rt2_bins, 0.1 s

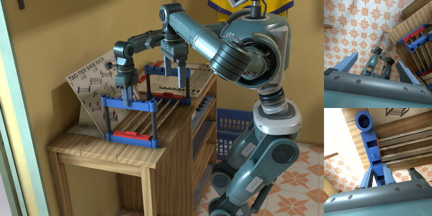R 510 112 192, 1 0 -100, -22 -98 0, 27. L 300 279 352, -1 0 -100, 48 -88 0, 110. Base. Camera 146 1434 784, 16 -89 -42, -99 -15 -5

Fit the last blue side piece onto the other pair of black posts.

0 128 128 125 128 128 128 212 128 128 128 128 128 128 0 128 128 128
